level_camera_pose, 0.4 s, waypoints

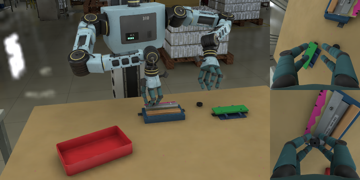R 49 566 1106, -1 100 1, 52 2 -86, 16, tips 19 -16 131, 19 17 131, -19 16 131, -19 -16 131. L 318 515 1138, -10 78 -62, -49 50 71, 33, tips 19 24 131, 19 -24 131, -19 -24 131, -19 24 131. Base. Camera 1412, -2 42 91, 100 5 0
R512642526499600501552502414016t500500500i500500500m500500500r500500500 L580629535490578438451550571033t500500500i500500500m500500500r500500500 B500500500

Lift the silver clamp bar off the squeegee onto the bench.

R512642526499600501478501402017t500499500m500499500r500499500 L580629535490578438451550571032m500499500 B501500500
